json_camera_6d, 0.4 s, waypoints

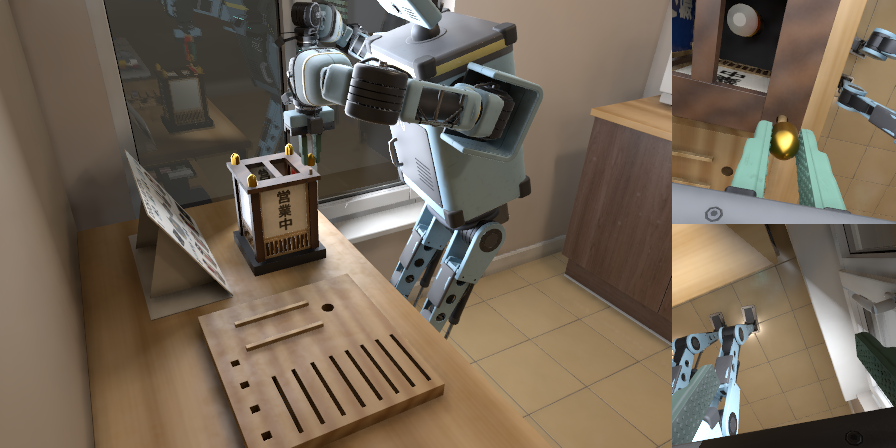R -87 -445 1628, 1 87 49, -31 -46 83, 110. L -62 -160 1250, 1 87 50, 90 -23 38, 21. Base. Camera 757, -1 -87 -49
{"right": {"position": [-0.087, -0.445, 1.628], "rotation": [-0.952, 0.161, -0.261, -0.306, -0.464, 0.831], "gripper": 0.110}, "left": {"position": [-0.062, -0.160, 1.250], "rotation": [-0.440, -0.440, 0.782, 0.898, -0.227, 0.378], "gripper": 0.021}, "base": [0.000, 0.000, 0.000]}

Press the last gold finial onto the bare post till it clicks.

{"right": {"position": [-0.087, -0.445, 1.628], "rotation": [-0.952, 0.162, -0.260, -0.306, -0.464, 0.831], "gripper": 0.110}, "left": {"position": [-0.063, -0.154, 1.253], "rotation": [-0.440, -0.439, 0.783, 0.898, -0.227, 0.377], "gripper": 0.000}, "base": [0.000, 0.000, 0.000]}
